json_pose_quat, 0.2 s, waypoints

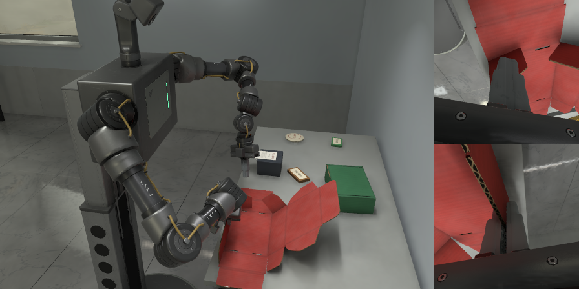R 363 -28 58, 0 50 -87, -100 -1 0, 3. L 396 205 121, 11 -31 -94, 90 -37 23, 0. Base. Camera 566 -1096 935, -19 87 -46, 98 21 -2
{"right": {"position": [0.363, -0.028, 0.058], "rotation": [0.182, -0.687, 0.680, 0.181], "gripper": 0.003}, "left": {"position": [0.396, 0.205, 0.121], "rotation": [0.164, 0.826, 0.537, -0.039], "gripper": 0.000}, "base": [0.000, 0.000, 0.000]}

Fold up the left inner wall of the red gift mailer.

{"right": {"position": [0.364, -0.030, 0.057], "rotation": [0.178, -0.687, 0.680, 0.182], "gripper": 0.000}, "left": {"position": [0.398, 0.203, 0.121], "rotation": [0.166, 0.828, 0.534, -0.037]}}
